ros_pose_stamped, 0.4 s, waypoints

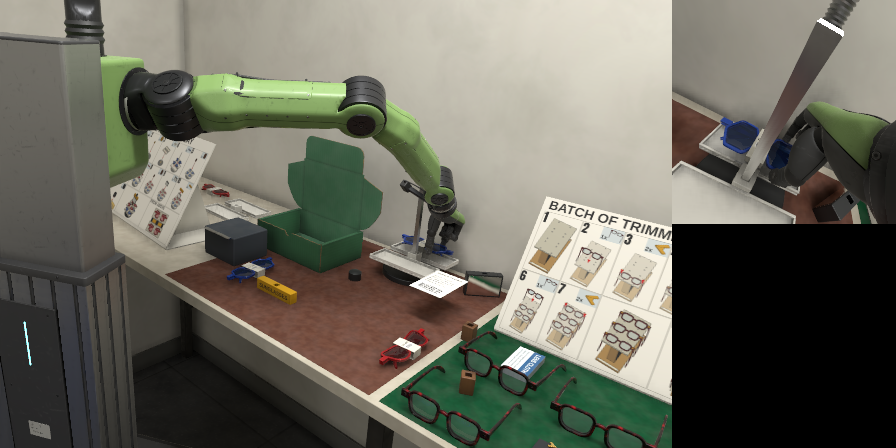R 439 -661 78, 11 13 -99, 88 -47 4, 31, tips 15 15 124, 15 76 125, 6 45 63, -10 43 56. Base. Camera -863 -707 578, 92 22 -34, 25 -97 7
pose: {position: {x: 0.4387, y: -0.6613, z: 0.0782}, orientation: {x: -0.853, y: -0.514, z: -0.080, w: 0.027}}
gripper: {position: 0.0305}
thumb: {thumb_x: 0.0152, thumb_y: 0.0149, thumb_z: 0.1243}
index: {index_x: 0.0152, index_y: 0.0764, index_z: 0.1254}
middle: {middle_x: 0.0063, middle_y: 0.0445, middle_z: 0.0629}
ring: {ring_x: -0.0098, ring_y: 0.0428, ring_z: 0.0555}
base: {forward: 0.0000, left: 0.0000, turn_left: 0.000}

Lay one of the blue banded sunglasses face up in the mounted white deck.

pose: {position: {x: 0.4387, y: -0.6613, z: 0.0702}, orientation: {x: -0.854, y: -0.513, z: -0.078, w: 0.026}}
gripper: {position: 0.0153}
thumb: {thumb_x: 0.0164, thumb_y: 0.0284, thumb_z: 0.1225}
index: {index_x: 0.0160, index_y: 0.0626, index_z: 0.1232}
ring: {ring_x: -0.0098, ring_y: 0.0424, ring_z: 0.0558}
